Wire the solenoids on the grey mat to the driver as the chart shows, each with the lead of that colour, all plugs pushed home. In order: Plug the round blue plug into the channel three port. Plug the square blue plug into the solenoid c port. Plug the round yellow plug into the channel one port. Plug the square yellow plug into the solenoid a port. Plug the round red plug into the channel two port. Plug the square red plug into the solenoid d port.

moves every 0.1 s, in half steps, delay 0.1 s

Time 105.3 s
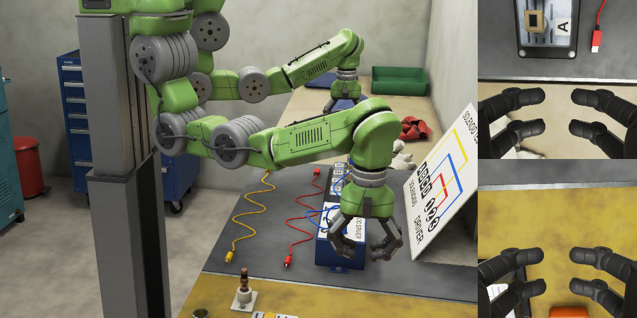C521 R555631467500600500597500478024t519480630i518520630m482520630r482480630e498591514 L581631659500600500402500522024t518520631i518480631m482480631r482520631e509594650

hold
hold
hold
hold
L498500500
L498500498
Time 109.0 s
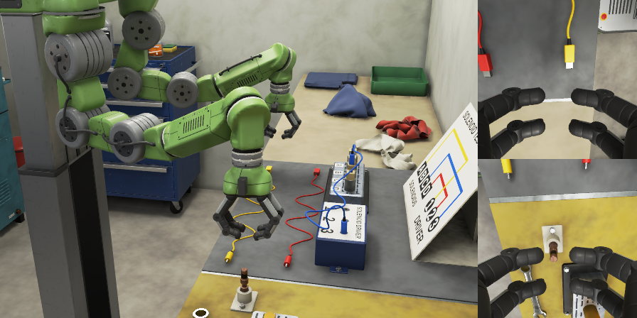C521 R503634494502599484597494477024t519480630i518520630m482520630r482480630e438600543 L528644656500600506404499528024t518520631i518480631m482480631r482520631e452604655

R481548597505498503500 L469558448490492500500
R478560589513498503500 L477542462492492500500
R474566582519498502500 L484526477494494501500
R475564569519500502500 L491512490
R476556557517500502500 L495502497
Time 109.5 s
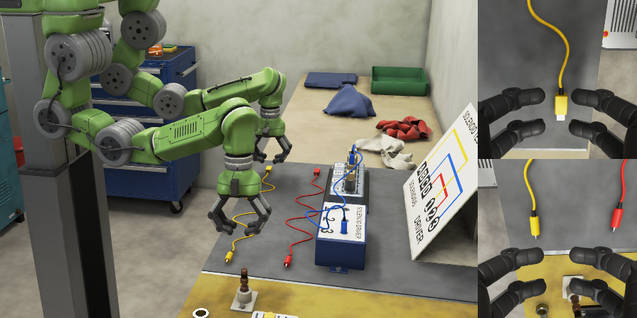C521 R497650519501600492598497479024t519480630i518520630m482520630r482480630e427606552 L522657645500600500403499522024t518520631i518480631m482480631r482520631e447608654

R483542541515502501500
R487528525510502500500
R494512512e498510500
hold
R498500500
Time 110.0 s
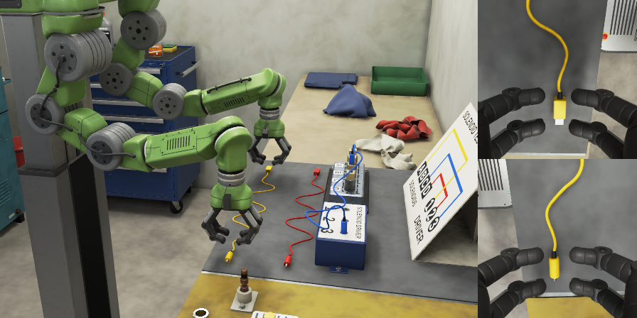C521 R495657526500600500598499478024t519480630i518520630m482520630r482480630e424608554 L521657645499600500403499523024t518520631i518480631m482480631r482520631e447609654

hold
Le502520500
L495500497
L495500495
L492500494
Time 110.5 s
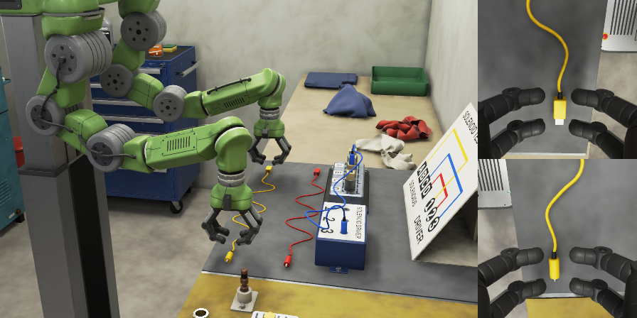C521 R495657526500600500598500478024t519480630i518520630m482520630r482480630e424608554 L521657644500600500403500523024t518520631i518480631m482480631r482520631e447610654

L490498494
L488498494
L491498496
Le498512499
hold
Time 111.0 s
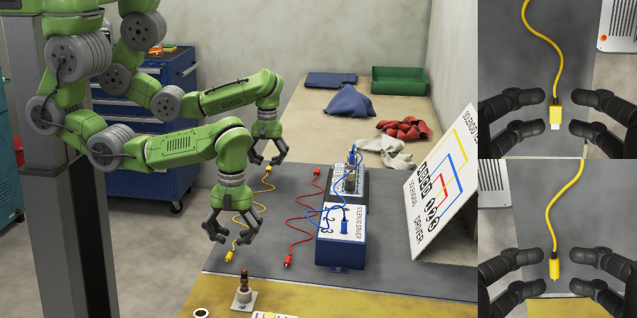C521 R495657526500600500598500478024t519480630i518520630m482520630r482480630e424608553 L519657643500600500403500523024t518520631i518480631m482480631r482520631e445610654

hold
hold
R496508501 L499508504
R494518501 L500518508
R494526501500502502500 L502526510500500498500
